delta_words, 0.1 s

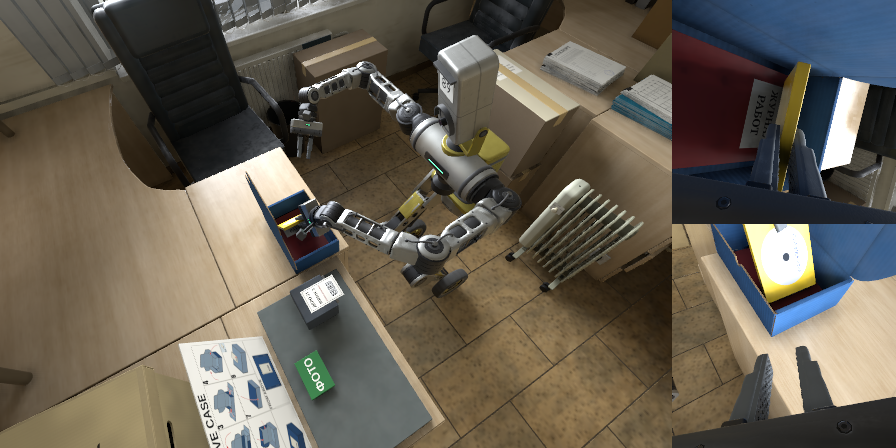R -151 898 863, -14 67 -73, -94 -32 -12, 24. L -154 936 597, -56 73 38, -39 -64 66, 10. Base. Camera 1806, -3 85 53, 100 4 0

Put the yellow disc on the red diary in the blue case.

R right 0 L tipaway 0 open 40 B500500500
